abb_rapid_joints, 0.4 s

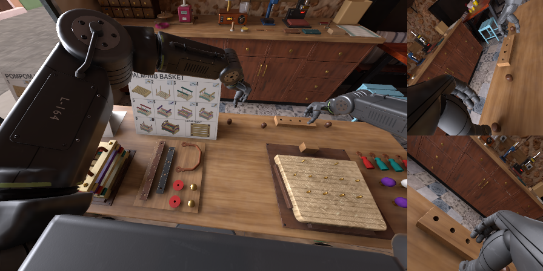R joints 98 59 -120 71 86 -34 26, 628 -443 102, 0 0 -100, 99 -10 0, 38, tips 12 14 105, 18 64 106, 3 65 105, -11 65 102, -23 67 92. L joints 111 5 -119 77 96 -37 35, 587 -98 203, 0 0 -100, -76 64 0, 38, tips 13 -14 105, 18 -64 105, 3 -64 105, -11 -66 102, -23 -66 92. Torso joints 711. Base. Camera 129 4 572, 59 6 -80, 10 -99 0
T_ROB_R: MoveAbsJ [97.6,58.8,-120.1,71.3,85.5,-34.0,25.7], vmax, fine, tool0;
T_ROB_R: g_MoveTo 38.5;
T_ROB_R: Set_thumb [12.2,13.6,104.9];
T_ROB_R: Set_index [17.7,64.4,105.7];
T_ROB_R: Set_middle [3.5,64.9,105.5];
T_ROB_R: Set_ring [-10.7,65.1,102.4];
T_ROB_R: Set_little [-23.4,66.6,91.9];
T_ROB_L: MoveAbsJ [110.7,4.9,-119.0,77.1,95.9,-37.1,35.5], vmax, fine, tool0;
T_ROB_L: g_MoveTo 38.0;
T_ROB_L: Set_thumb [12.7,-13.7,104.6];
T_ROB_L: Set_index [18.1,-64.0,105.3];
T_ROB_L: Set_middle [3.4,-64.5,105.1];
T_ROB_L: Set_ring [-10.9,-65.6,102.0];
T_ROB_L: Set_little [-23.3,-66.3,91.6];
Set_torso [711.0];
Set_base [0.0,0.0,0.0];

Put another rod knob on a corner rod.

T_ROB_R: MoveAbsJ [97.7,58.8,-120.1,71.5,85.2,-34.1,26.0], vmax, fine, tool0;
T_ROB_R: g_MoveTo 38.3;
T_ROB_R: Set_thumb [12.1,13.8,104.9];
T_ROB_R: Set_index [17.6,63.7,105.6];
T_ROB_R: Set_little [-23.3,65.9,91.8];
T_ROB_L: MoveAbsJ [110.8,5.1,-119.0,77.2,95.9,-37.0,35.5], vmax, fine, tool0;
T_ROB_L: g_MoveTo 38.1;
T_ROB_L: Set_thumb [12.8,-14.0,104.6];
T_ROB_L: Set_index [18.0,-63.3,105.2];
T_ROB_L: Set_ring [-10.9,-65.7,102.0];
T_ROB_L: Set_little [-23.3,-66.4,91.6];
Set_base [24.6,-86.1,-0.1];
